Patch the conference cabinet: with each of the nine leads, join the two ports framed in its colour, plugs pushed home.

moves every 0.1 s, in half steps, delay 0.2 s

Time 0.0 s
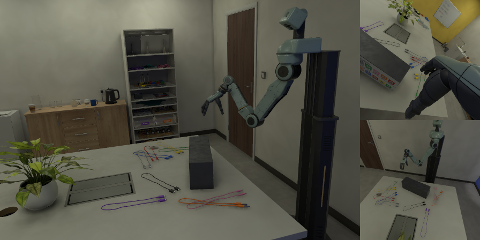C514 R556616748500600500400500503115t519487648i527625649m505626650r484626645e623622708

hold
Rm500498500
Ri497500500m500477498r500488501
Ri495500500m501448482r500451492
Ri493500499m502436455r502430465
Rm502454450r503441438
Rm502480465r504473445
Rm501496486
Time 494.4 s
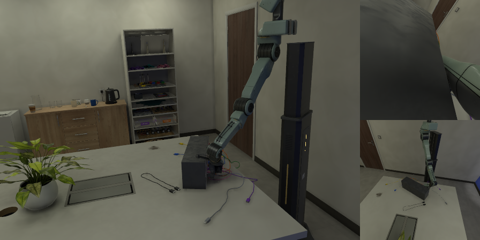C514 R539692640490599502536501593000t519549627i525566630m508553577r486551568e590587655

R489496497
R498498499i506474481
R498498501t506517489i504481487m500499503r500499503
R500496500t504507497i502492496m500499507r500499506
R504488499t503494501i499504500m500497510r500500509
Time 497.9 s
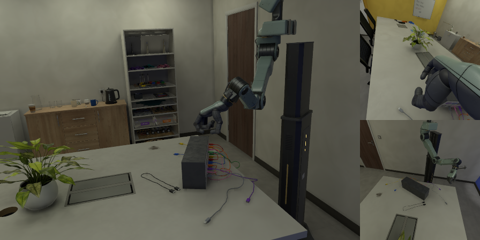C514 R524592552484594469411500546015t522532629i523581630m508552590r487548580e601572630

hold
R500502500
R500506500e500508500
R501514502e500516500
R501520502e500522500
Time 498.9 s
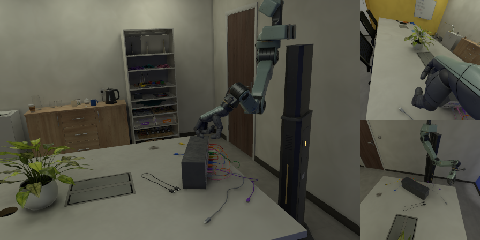C514 R524602552484593468411500546015t522532629i523581630m508552590r487548580e601581630

R500552500e501544504
R501544502e501542502
R501540502e500542500
R500538500e500542500
R500542500e500542500
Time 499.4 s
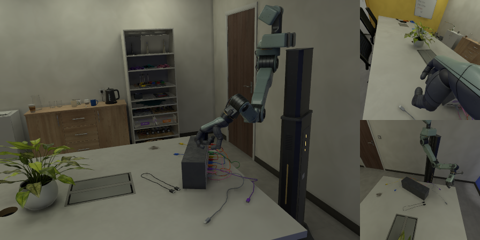C514 R524614553484593468411500546015t522532629i523581630m508552590r487548580e601593631

R500540500e500540500
R500540500e500540500
R500540500e500542500
R501542502e500544500
R501540502e500542500
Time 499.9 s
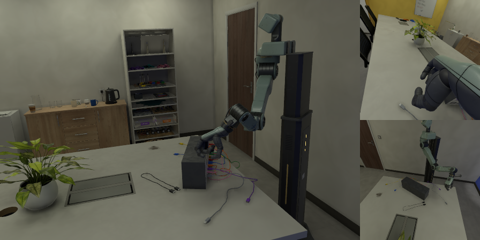C514 R524627552484593468411500546015t522532629i523581630m508552590r487548580e601605631

R500538500e500540500
R500540500e500540500
R500540500e500540500
R500540500e500540500
R500542500e500542500
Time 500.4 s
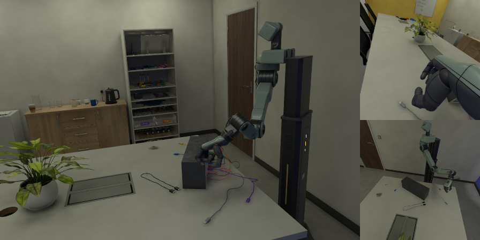C514 R524637553484593468411500546015t522532629i523581630m508552590r487548580e601617631

R500542500e500542500
R502542501e501542502
R502536501e500538500
R500534500e500538500
R500538500e498540501
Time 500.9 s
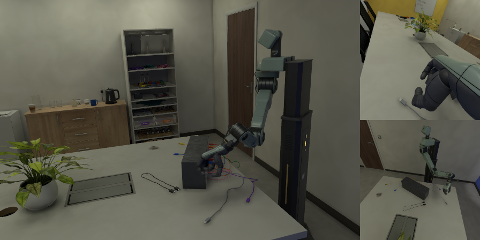C514 R524649553484593468411500546015t522532629i523581630m508552590r487548580e601628631

R500542500e500540500
R500542500e500540500
R500538500e500540500
R500538500e500540500
R500540500e500540500
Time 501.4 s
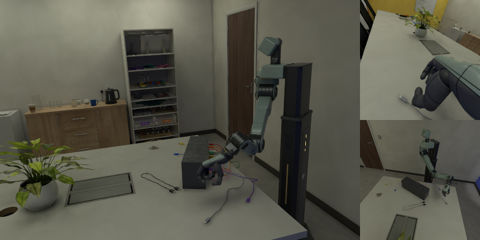C514 R524661552484593468411500546015t522532629i523581630m508552590r487548580e601639631

R501540502e500540500
R501538502e500540500
R500540500e500540500
R500542500e500540500
R500538500e500540500
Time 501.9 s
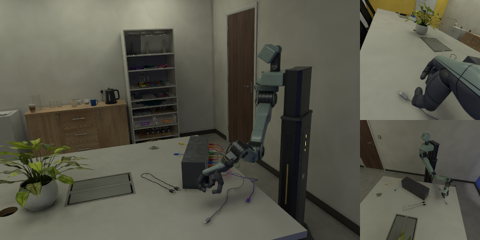C514 R524671553484593468411500546015t522532629i523581630m508552590r487548580e601650631

R500540500e500540500
R500540500e500540500
R500538500e500540500
R500536500e500540500
R501534502e500540500
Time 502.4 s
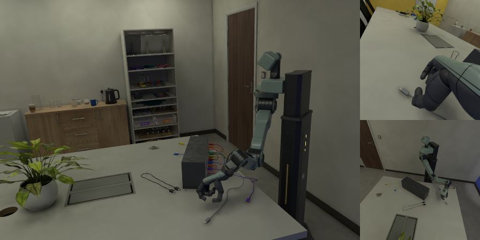C514 R524682552484593468411500546015t522532629i523581630m508552590r487548580e601661631

R501528502e498536499
R500522500e498528499
R500514500e499516498
R500508500e500508500
hold
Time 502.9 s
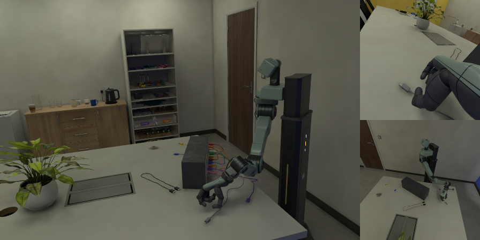C514 R524689553484593468411500546015t522532629i523581630m508552590r487548580e601670630

hold
R498506492t500499500
R497512482500498500500
R493518471500496500500
R491524461500494500500
